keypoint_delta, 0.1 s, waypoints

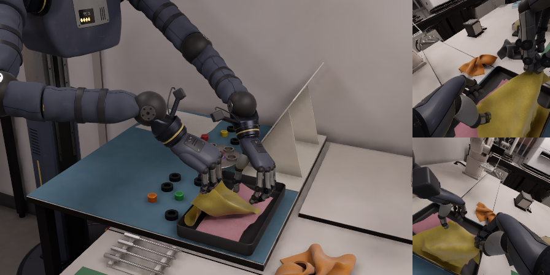R 17 525 920, 14 96 24, 92 -4 -39, 0, tips 15 38 125, 21 48 125, 3 47 125, -13 47 122, -27 49 109. L 108 599 992, -25 96 -14, -66 -6 75, 44, tips 15 -17 125, 21 -76 126, 4 -76 125, -13 -76 122, -28 -78 110. Base. Camera 670, 1 41 91, 100 -2 0

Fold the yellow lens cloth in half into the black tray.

R500500500496501502504501498t500506498i500496499m500498499r500501500l500500500 L498505498498499498497499497t500500500i500500500m500500500r500500500l500500500 B500500500
